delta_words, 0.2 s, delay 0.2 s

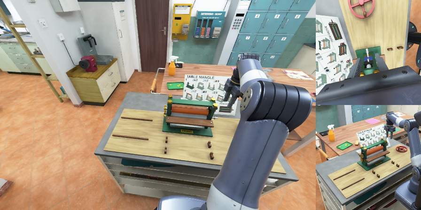R 385 427 509, -1 100 -1, -1 -1 -100, 42. Base. Camera 662, 0 66 75, 100 0 0

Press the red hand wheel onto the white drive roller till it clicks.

R right 9 down 52 near 5 tipaway 0 B500500500
